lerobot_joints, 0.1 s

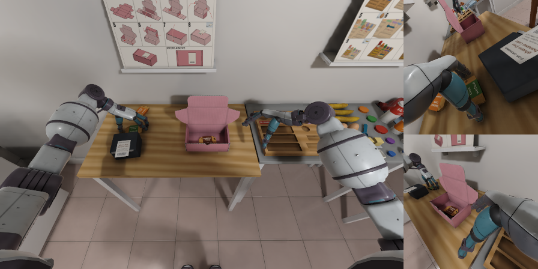R joints 24 42 -10 104 80 -69 3, 596 -242 135, -24 52 -82, 91 42 0, 119, tips 21 -14 151, 30 127 154, 6 129 155. L joints 49 36 -23 61 78 -87 -83, 722 384 21, -1 -1 -100, -14 99 0, 117, tips 21 11 152, 30 -126 155, 6 -127 155. Torso joints 546. Base. Head 0 52. Camera 132 0 719, 62 0 -79, 0 -100 0
{"right_j1.pos": 23.6, "right_j2.pos": 42.5, "right_j3.pos": -10.4, "right_j4.pos": 104.1, "right_j5.pos": 79.8, "right_j6.pos": -68.8, "right_j7.pos": 2.9, "right_grip.pos": 100, "right_thumb_x.pos": 21.1, "right_thumb_y.pos": -14.1, "right_thumb_z.pos": 151.4, "right_index_x.pos": 30.0, "right_index_y.pos": 127.4, "right_index_z.pos": 154.3, "right_middle_x.pos": 5.8, "right_middle_y.pos": 129.5, "right_middle_z.pos": 154.9, "left_j1.pos": 48.8, "left_j2.pos": 35.5, "left_j3.pos": -22.7, "left_j4.pos": 61.5, "left_j5.pos": 78.3, "left_j6.pos": -86.6, "left_j7.pos": -83.0, "left_grip.pos": 99, "left_thumb_x.pos": 21.4, "left_thumb_y.pos": 11.4, "left_thumb_z.pos": 152.5, "left_index_x.pos": 29.7, "left_index_y.pos": -125.7, "left_index_z.pos": 154.9, "left_middle_x.pos": 5.6, "left_middle_y.pos": -126.9, "left_middle_z.pos": 154.6, "t1.pos": 546.4, "forward.pos": 0.0, "left.pos": 0.0, "turn_left.pos": 0.0, "pan.pos": 0.0, "tilt.pos": 52.0}

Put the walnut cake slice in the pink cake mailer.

{"right_j1.pos": 23.6, "right_j2.pos": 42.5, "right_j3.pos": -10.4, "right_j4.pos": 104.2, "right_j5.pos": 79.8, "right_j6.pos": -68.8, "right_j7.pos": 2.9, "right_grip.pos": 100, "right_thumb_x.pos": 21.3, "right_thumb_y.pos": -13.5, "right_thumb_z.pos": 151.9, "right_index_x.pos": 30.0, "right_index_y.pos": 129.6, "right_index_z.pos": 154.1, "right_middle_x.pos": 5.9, "right_middle_y.pos": 129.7, "right_middle_z.pos": 154.9, "left_j1.pos": 48.8, "left_j2.pos": 35.5, "left_j3.pos": -22.6, "left_j4.pos": 61.6, "left_j5.pos": 78.3, "left_j6.pos": -86.5, "left_j7.pos": -82.9, "left_grip.pos": 89, "left_thumb_x.pos": 21.4, "left_thumb_y.pos": 3.4, "left_thumb_z.pos": 153.4, "left_index_x.pos": 29.7, "left_index_y.pos": -122.7, "left_index_z.pos": 154.9, "left_middle_x.pos": 5.6, "left_middle_y.pos": -121.9, "left_middle_z.pos": 154.6, "t1.pos": 546.4, "forward.pos": 0.0, "left.pos": 0.0, "turn_left.pos": 0.0, "pan.pos": -0.1, "tilt.pos": 52.0}
